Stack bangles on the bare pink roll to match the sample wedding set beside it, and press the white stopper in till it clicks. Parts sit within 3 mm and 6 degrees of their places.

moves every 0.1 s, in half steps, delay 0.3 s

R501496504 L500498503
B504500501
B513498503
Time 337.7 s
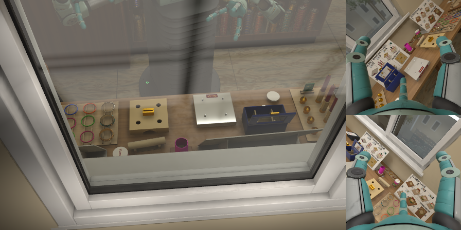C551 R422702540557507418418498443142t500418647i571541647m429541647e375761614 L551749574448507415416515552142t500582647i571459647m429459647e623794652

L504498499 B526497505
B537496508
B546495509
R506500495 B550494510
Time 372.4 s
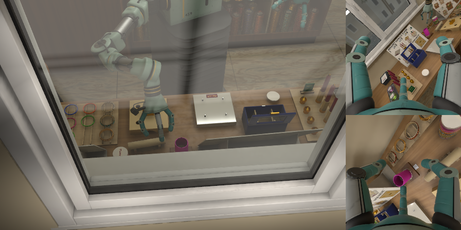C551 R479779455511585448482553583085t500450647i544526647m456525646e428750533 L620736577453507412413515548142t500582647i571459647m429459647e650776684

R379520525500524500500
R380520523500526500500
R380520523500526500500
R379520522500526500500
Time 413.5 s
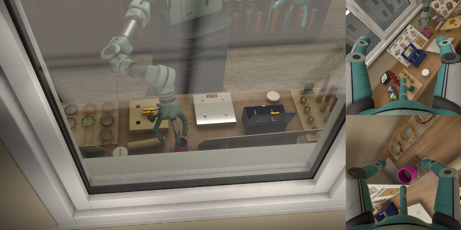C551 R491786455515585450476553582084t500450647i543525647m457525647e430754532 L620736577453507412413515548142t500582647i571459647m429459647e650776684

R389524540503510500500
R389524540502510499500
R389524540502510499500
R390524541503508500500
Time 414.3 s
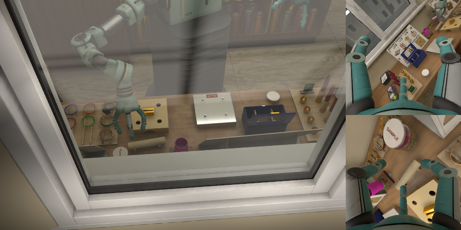C551 R451794468509586450485551585084t500450647i543525647m457525647e402755551 L620736577453507412413515548142t500582647i571459647m429459647e650776684

R424536528500504500500
R455536518
R478528508
R495516504
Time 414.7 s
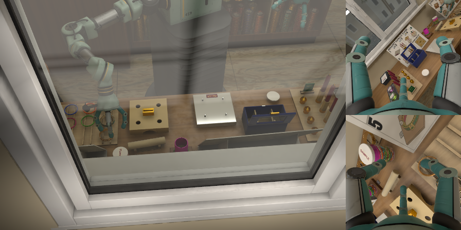C551 R431800475506586450489551586084t500450647i543525647m457525647e391752565 L620736577453507412413515548142t500582647i571459647m429459647e650775684

hold
hold
hold
hold
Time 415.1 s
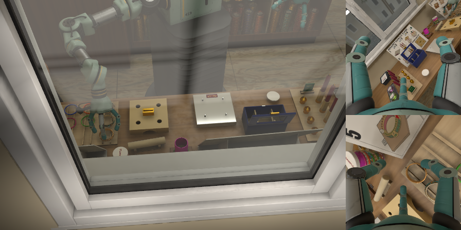C551 R425806477506586450490550586084t500450647i543525647m457525647e389751568 L620736577453507412413515548142t500582647i571459647m429459647e650775684

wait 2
R501498502
hold
R501496502
R501496502
hold
R500498503
R497508503
R494518502
R494528502
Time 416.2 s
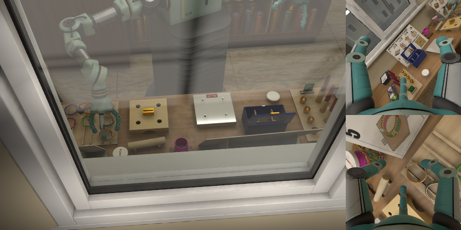C551 R426806477506586450490550586084t500450647i543525647m457525647e389751568 L620736577453507412413515548142t500582647i571459647m429459647e650775684

R496532501
R498528501
R500520503
R500510503
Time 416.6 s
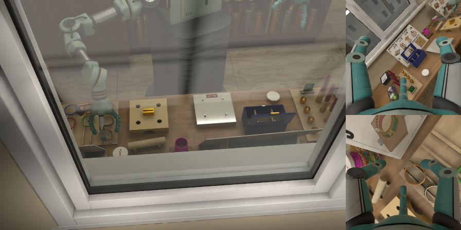C551 R425809477506586450490550586084t500450647i543525647m457525647e389751568 L620736577453507412413515548142t500582647i571459647m429459647e650775684

hold
hold
hold
Rt500508500i493496500m507496500
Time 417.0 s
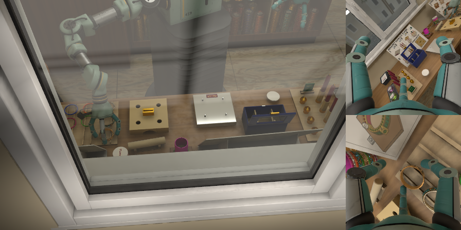C551 R425814477506586450490550586084t500450647i543525647m457525647e389752568 L620736577453507412413515548142t500582647i571459647m429459647e650775684

Rt500504500i495497500m505497500
Rt500515497i482489496m518489496
Rt500505500i496497500m504498500
Rt500508499i490494498m510495498
Rt500515496i477489493m523489493
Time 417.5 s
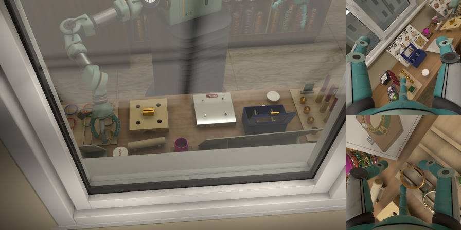C551 R425814477506586450490550586069t500457646i537521646m463521646e389752568 L620736577453507412413515548142t500582647i571459647m429459647e650775684

R500486503t500498500i498502500m502501500
R500468503t500494502i499504501
R513446497t500490503m501505501
R538428489500498500500i497504500m503504501
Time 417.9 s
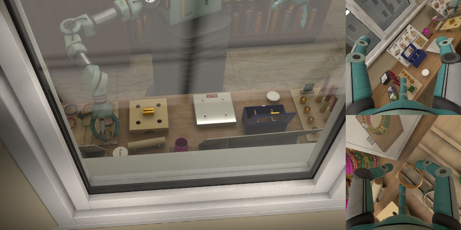C551 R425814477506586450490550586055t500470644i535515646m465515646e389752568 L620736577453507412413515548142t500582647i571459647m429459647e650775684

R568428478500496500500
R593442470500494500500
R605458466500494500500i496500500m504500500
R611464463500492500500i496499500m504499499
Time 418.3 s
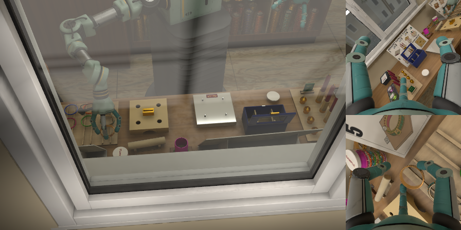C551 R429804475506586450489551586067t500460647i536521647m463521647e390751567 L620736577453507412413515548142t500582647i571459647m429459647e650775684

R609466464500492500500m505498499
R610466466500490500500i495498499
R609466464500490500500i495497499m505498499
R609466464500490500500i494497499m505498499
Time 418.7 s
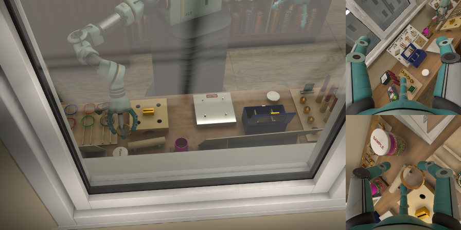C551 R449796469509586450485550585067t500460647i536522647m464522647e399756555 L620736577453507412413515548142t500582647i571459647m429459647e650775684

R609468464500490500500m506497499
R609468464498490501500i494498499
R612468465498490501500m506498499
R612472465500492500500i493498498
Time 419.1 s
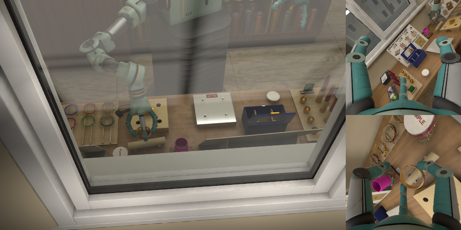C551 R472790461512587452479550584066t500460647i536521647m464521647e418757539 L620736577453507412413515548142t500582647i571459647m429459647e650775684

R606482467499494498500m507498498
R593494470
R570504480
R541512489i493499499
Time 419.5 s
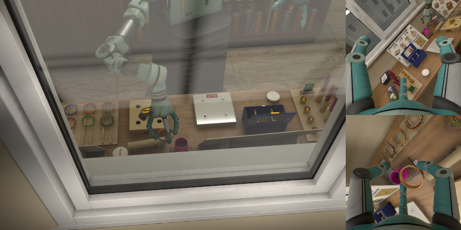C551 R491785455514587453475550583065t500460647i536520647m464520647e432754531 L620736577453507412413515548142t500582647i571459647m429459647e650775684

R517514496i492499499m508499499
hold
hold
R497498503
